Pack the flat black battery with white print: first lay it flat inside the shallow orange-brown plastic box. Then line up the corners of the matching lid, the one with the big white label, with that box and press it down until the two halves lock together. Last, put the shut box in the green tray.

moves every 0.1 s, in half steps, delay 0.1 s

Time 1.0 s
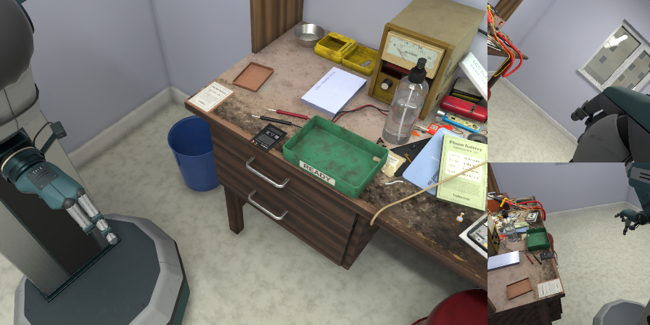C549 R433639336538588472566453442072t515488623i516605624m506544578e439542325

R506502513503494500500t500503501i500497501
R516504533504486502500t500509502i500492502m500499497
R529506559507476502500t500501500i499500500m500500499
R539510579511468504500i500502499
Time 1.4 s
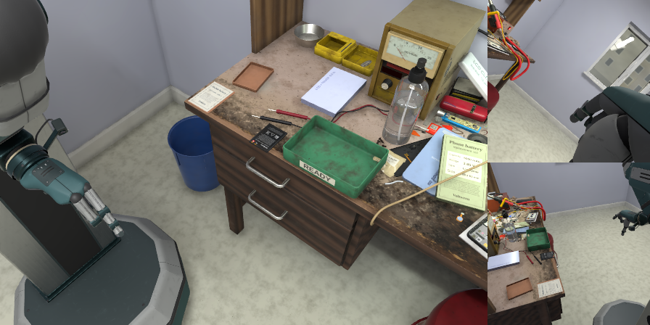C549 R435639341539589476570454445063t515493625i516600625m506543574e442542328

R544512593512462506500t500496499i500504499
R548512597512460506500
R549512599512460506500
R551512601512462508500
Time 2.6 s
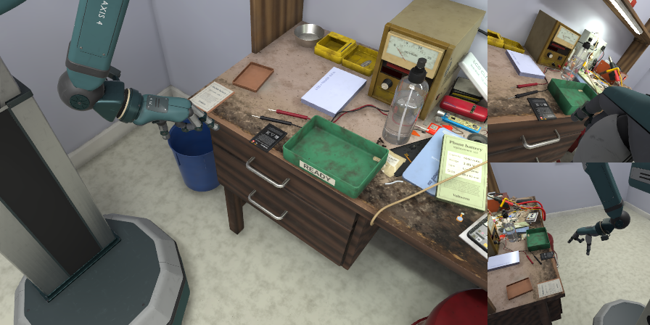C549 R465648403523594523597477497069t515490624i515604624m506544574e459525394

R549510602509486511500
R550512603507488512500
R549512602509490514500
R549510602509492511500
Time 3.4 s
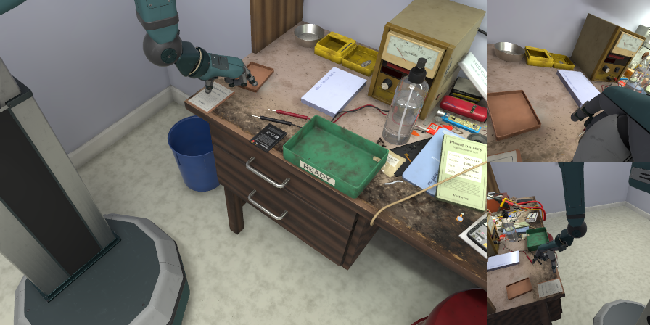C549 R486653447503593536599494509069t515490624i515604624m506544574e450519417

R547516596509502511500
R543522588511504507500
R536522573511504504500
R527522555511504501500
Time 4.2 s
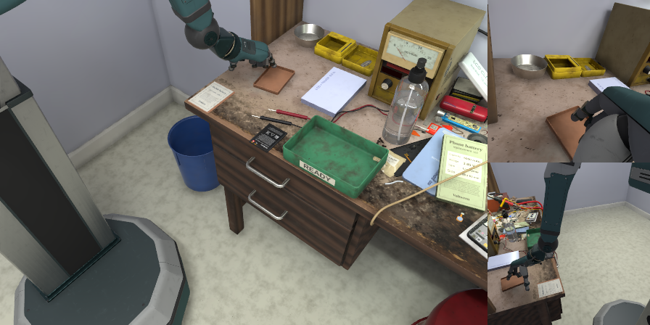C549 R498660473497589546600500506069t515490624i515604624m506544574e445532426

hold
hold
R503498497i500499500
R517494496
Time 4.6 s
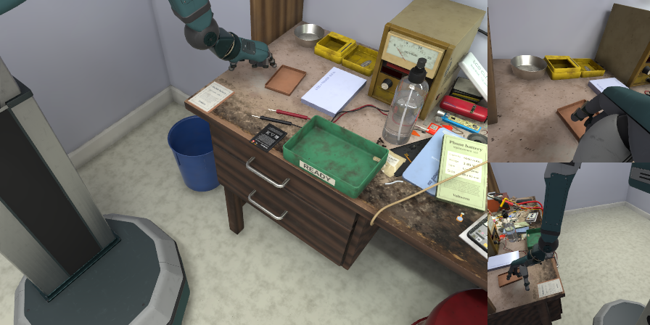C549 R498660473497589546600500505069t515490624i515604624m506544574e445532426

R533486494497502500500
R551478490494502499500
R564472487494502499500
R568470486493502501500
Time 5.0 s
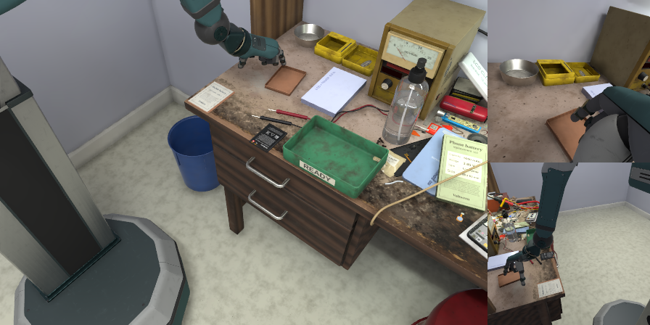C549 R506656471498590544600500504069t515490624i515603624m506544574e446531424

R564472487493502501500
R552478488
R539484491496500498500
R522490492
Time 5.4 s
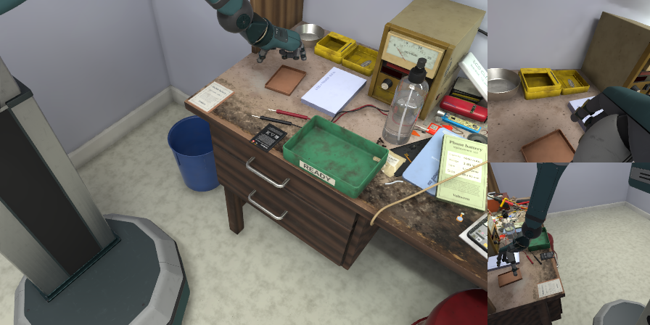C549 R517652469498591540600500503069t515490624i515603624m506544574e449530420

R507496497
hold
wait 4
R500506500
R500518500e500520500
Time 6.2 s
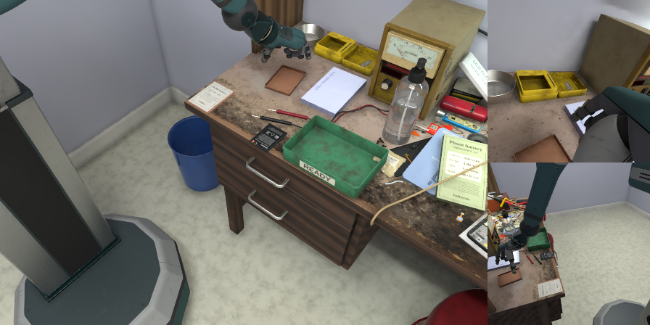C549 R520651468499592539600500503069t515490624i515603624m506544574e449530419

R499534498e500534500
R499542498e500542500
R500538500e500538500
R500524500e501524502
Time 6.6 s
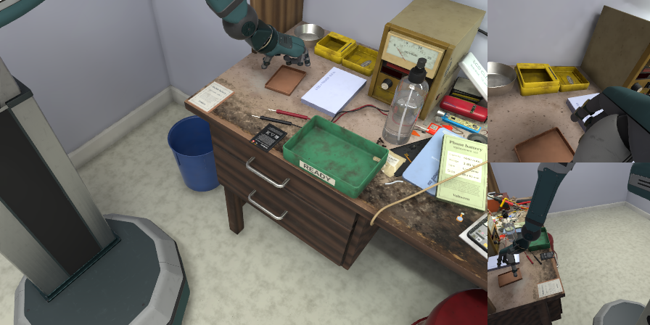C549 R520657468499592539600500503069t515490624i515603624m506544574e449537419

hold
hold
hold
hold
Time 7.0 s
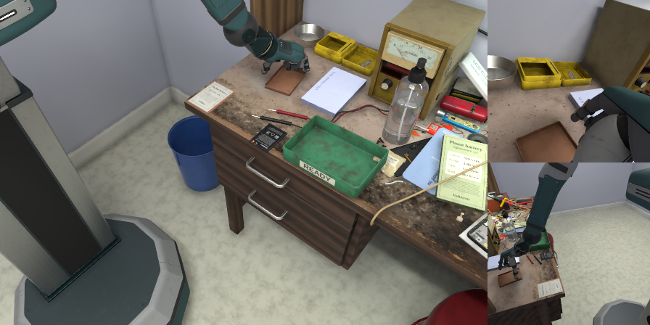C549 R520660468499592539600500503069t515490624i515603624m506544574e449540419

hold
hold
R500500500
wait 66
R503514497506508501500
R506528495513512500500
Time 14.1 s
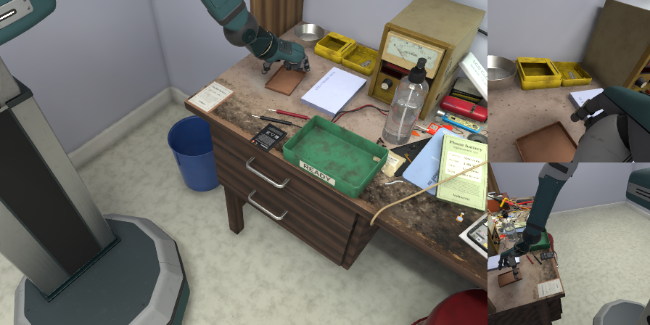C549 R520660468499592540600500503069t515490624i515603624m506544574e449540419

R505534496513512500500
R505530496508508501500
R503524497503502500500
R502520499497496500500
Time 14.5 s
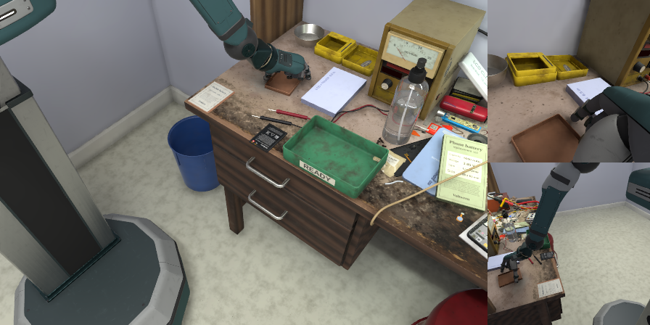C549 R521667468502589546600501495069t515490624i515603624m506544574e448547418

R500510500487488500500
R498508501480480501500
R498508504473472499500t498502501
R497508505469464497500t496503501
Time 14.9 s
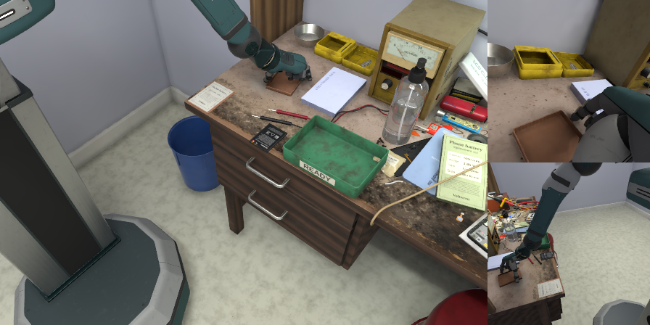C549 R522668468498593537600500505071t518488623i515605624m506544574e448549418

R493506508465460495500i500498501
R493506508467456494500t493504501i500497501
R492506506468456490500
R491508505470454488500t493504501
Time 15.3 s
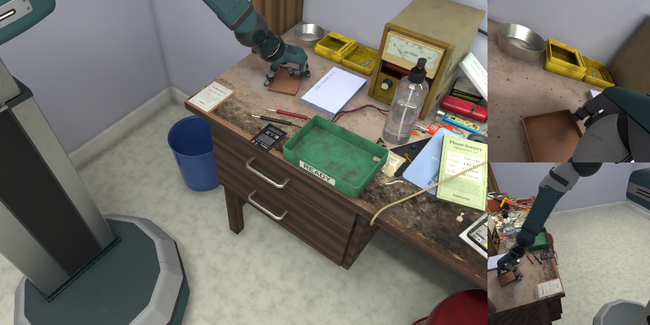C549 R521668468496599514594500533070t518489624i515604624m506544574e448550419

R491508505470454486500i501497501
R493508503473454483500t494504501
R493510503474454480500i501497501
R490510503475454479500i502496501
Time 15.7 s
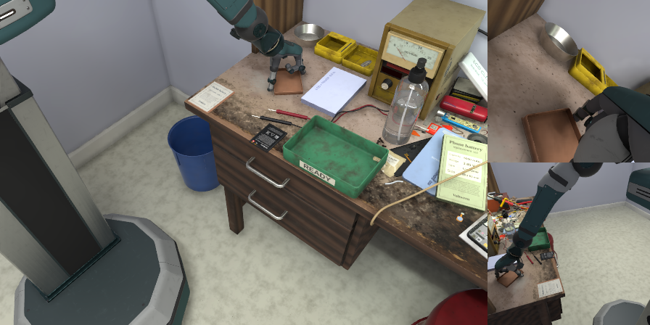C549 R521668468506600493579499561068t513490624i514603624m506544574e447550421

R487510503475456476500i502495501
R487510503477458475500t500503501i502494502
R487510503480462475500t501502501i502494502
R488510502482468478500t502501501i502493502
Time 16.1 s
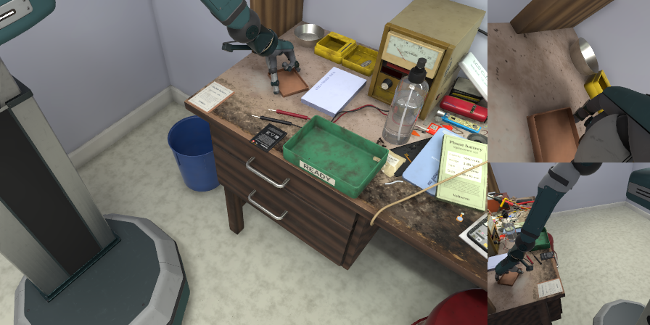C549 R520668468527595483557499582066t511492624i514601625m506544574e446548422

R490510500487476484500t503501501i503493502
R492508499491484489500i503492502
R494494499497496500500t503501500i504492502
R497478497503508510500t503500500
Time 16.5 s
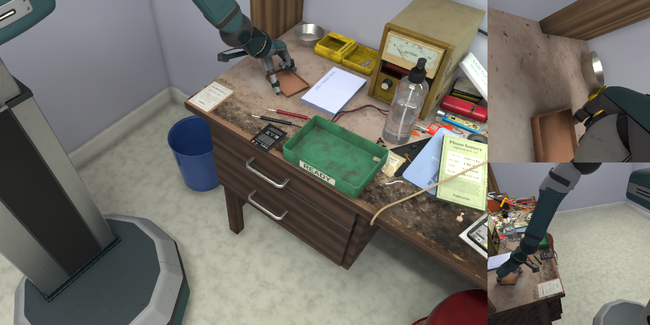C549 R519667468540590481545499589064t513492624i514598625m506544574e446547423

R500464487508518516500i503494501
R500460472511526520500t500505500i499500500
R494472448515534521500t500506502i498501500
R489488426516540520500t500504500i498505498
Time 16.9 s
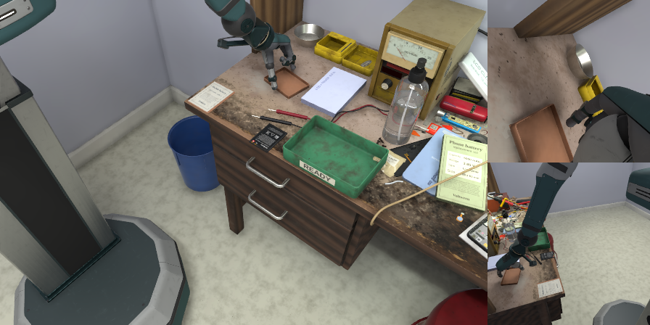C549 R519661465526595482558499581058t515495624i517592627m506544574e447539423

R486496419516542520500t500505501i499499500m500500499
R486496416518544519500t500510501i500491501m500500497
R486494419518544516500t500498499i500502499m500500501
R486496419519544513500t500501500i500499500m500500501
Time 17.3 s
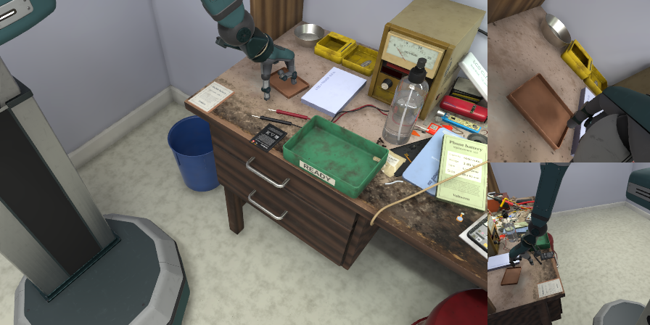C549 R515660448508599489581499559049t516502626i516589627m506544572e451531416

R486498419520544512500t500506500i500495500m500500497
R486498419520544509500t500497499i500504499m500500501
R485500422521544506500
R484504423521542506500
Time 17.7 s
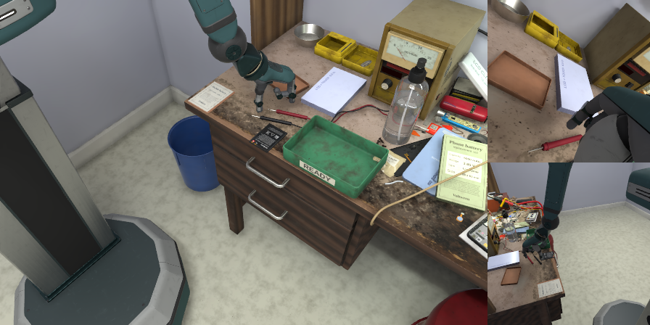C549 R511659433499600504595499530051t515502625i516591626m506543573e454525408

R483512429517538505500
R486518435515532503500
R488520448511524501500
R493516462508518501500
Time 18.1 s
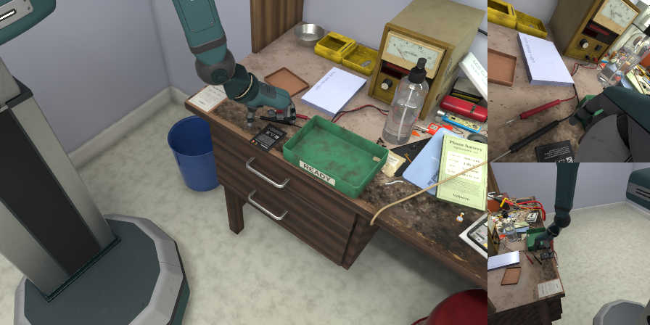C549 R508662419499599517600500504057t515497624i515596625m506544575e457525400

R496508480
R498502491
hold
hold
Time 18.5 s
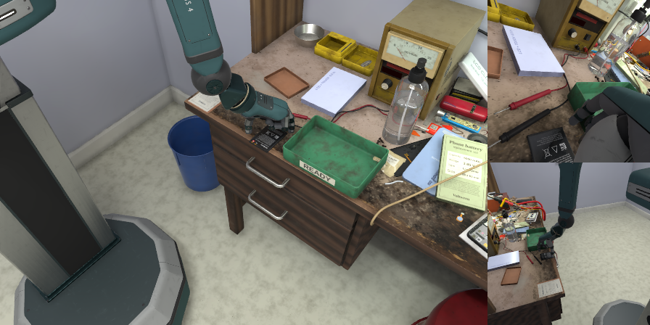C549 R507663416500598519600500498058t515497624i515596625m506544575e458527398

R499500496504506499500
R497500493509512498500
R495510494507510499500
R497518497
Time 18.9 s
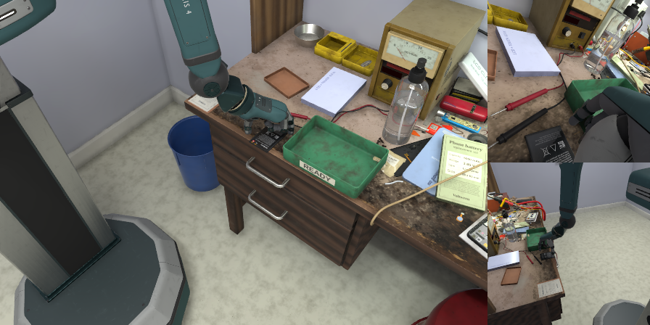C549 R507663415502597523600500493058t515497624i515596625m506544575e458527397

R499518498497496500500
R501508502490488500500
R500502503484478500500
R501500504479472499500
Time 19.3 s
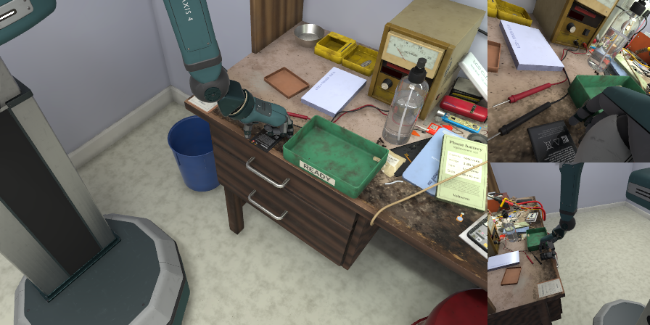C549 R507666415500598519600500498058t515497624i515596625m506544575e458530397

R501500507475464497500
R501498507472460497500
R499498506471458493500
R499500506471456490500
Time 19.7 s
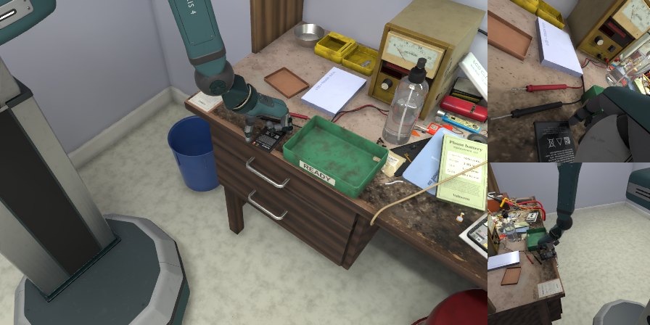C549 R507666415500600500597500525058t515497624i515596625m506544575e458529399

R498500507471456490500
R498500507471458487500
R495502507473458483500
R494502505474458480500
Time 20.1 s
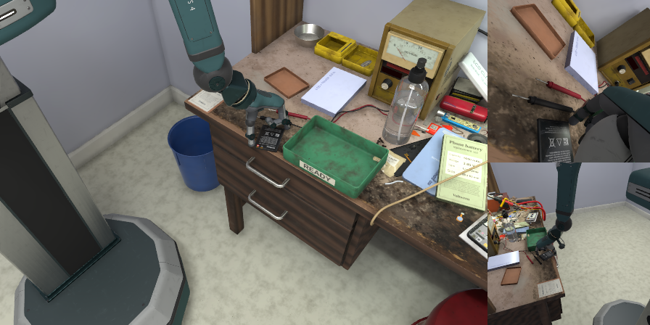C549 R507666416512597481584500554058t515497624i515596625m506544575e457529401

R495502504474460477500
R495504504475464476500
R495504504478468476500
R494502502481474477500
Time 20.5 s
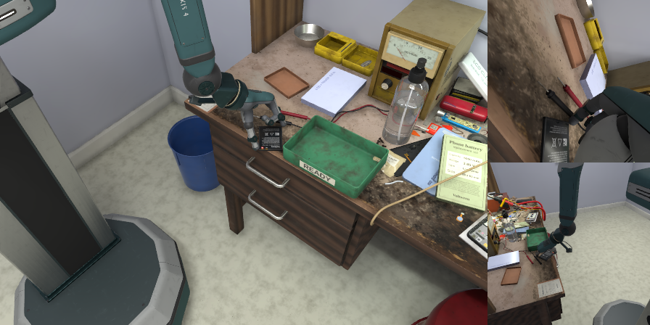C549 R507666416532590471568500573058t515497624i515596625m506544575e456531403

R496502501485480481500
R497502500491488489500
R500500500499498498500
R502498499506508508500
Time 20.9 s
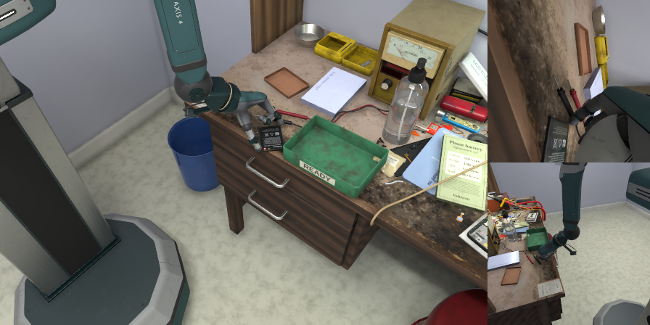C549 R507667416548581467556500583058t515497624i515596625m506544575e456534404

R504494499513516516500
R504492499516522520500
R503492497520528522500
R505492496523532522500t500506500i500494500
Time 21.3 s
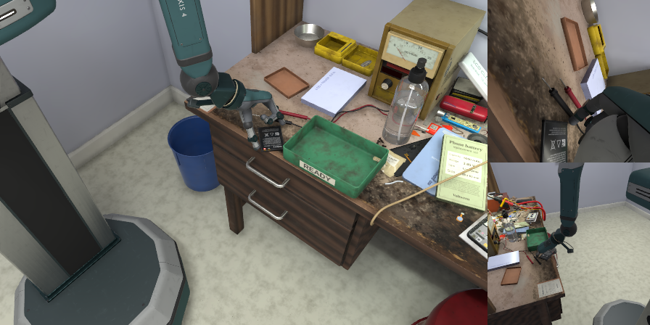C549 R507666416534589470566500575058t515497624i515596625m506544575e456531403

R505494496523536522500
R505494496525538521500t500506500i500494500
R505496496525538518500t500502500i500498500
R505498496525538515500t500507500i500493500m500500499
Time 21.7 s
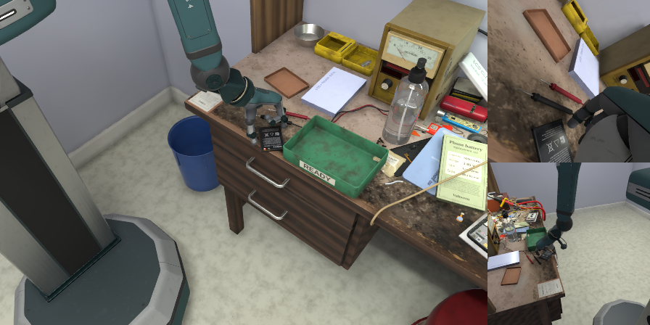C549 R507665416513597481584500555048t516503624i516590625m506544575e457528401

R503500495526538513500t500501500i500498500
R502502496523536510500t500507500i500493500
R502506496521530506500t499500500i500501500
R499510496518526506500
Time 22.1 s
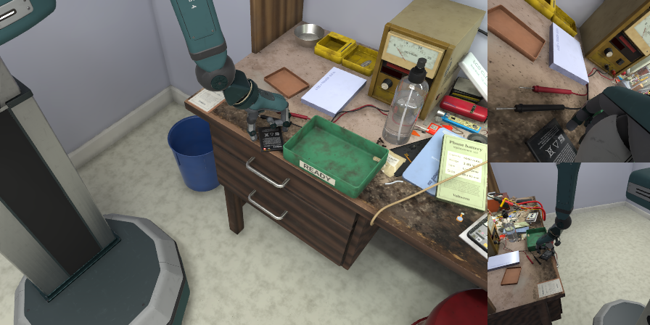C549 R507665416501600496595500531041t516508624i516584625m506544574e457527400

R499508496514520504500t500498500
R500506497510514502500
R502504499506508501500
Ri499501500
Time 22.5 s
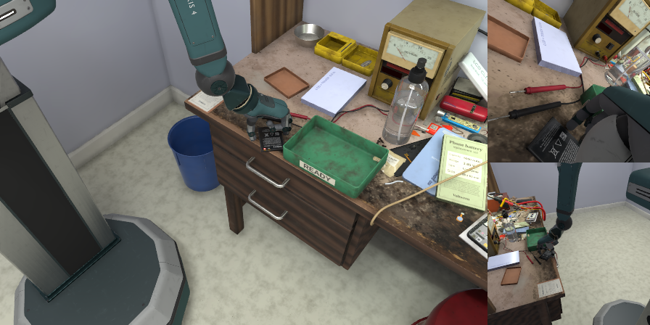C549 R507667416499600505598500517043t515507624i516586625m506544574e458529399

hold
hold
R500494497i499502500
R502486496500502500500
R505486493506510501500i500501500
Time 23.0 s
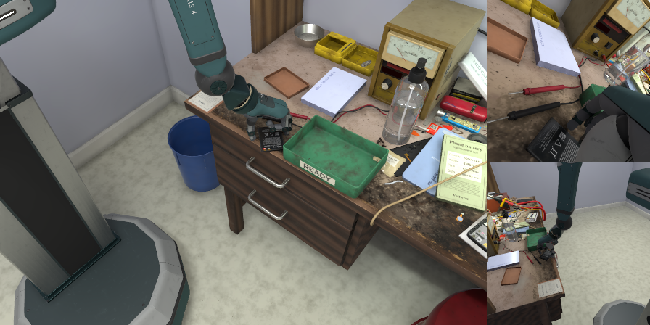C549 R507666416499600506599500517044t515506624i515587625m506544574e458529399

R505494491511516501500i501499500
R504504492508514501500
R502512496
R500512500
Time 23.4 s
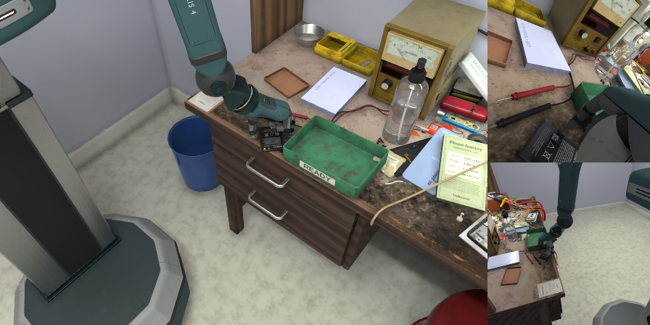C549 R508665414499599512600500508044t515506624i515587625m506544574e458528397

R500510500
hold
hold
hold
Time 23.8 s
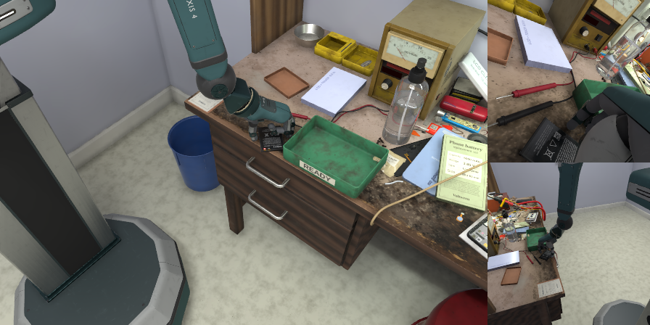C549 R508667414499599511600500508044t515506624i515587625m506544574e458530397

Rt500505500i500494500
hold
Ri500494500
Rt500505500i500495500
Ri500495500
Rt500505500i500495500
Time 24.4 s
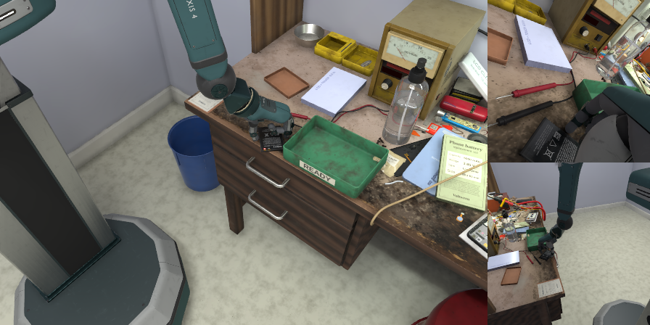C549 R508667414499599511600500508037t515509624i515580625m506544574e458530397

Rt500505500i500495500
Ri500495500
Rt499500500i499500500
Rt500506500i500495500
Rt500507500i500494499m500500498
Rt501508500i501493499m500500497
Ri501493499m500500497
Rt500508500m500500498
hold
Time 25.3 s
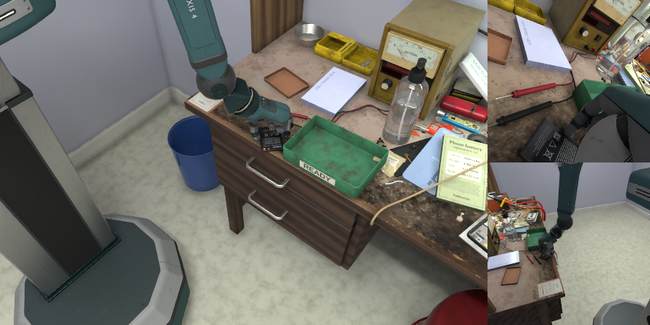C549 R508667414499599511600500508033t515512624i515576625m506544571e458530397

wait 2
R500502500
hold
R498500501
hold
R500500500
Rt500508499i500494500m500500499
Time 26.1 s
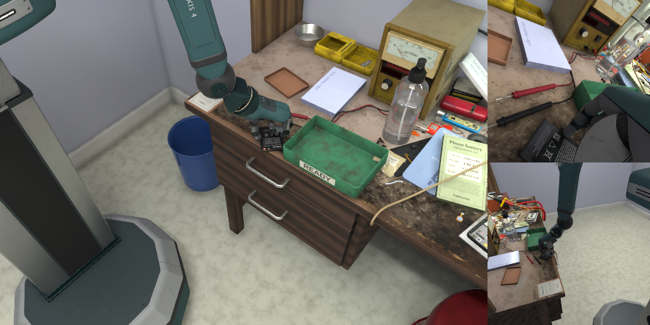C549 R508666415499599512600500508028t515515625i516572625m506544570e458529397

Rt500508499i500493500m500500498
R500500500t500508499i500492499m500500498
Rt501508499i501492498m500500498
R500498500t500509499i501491498m500500498
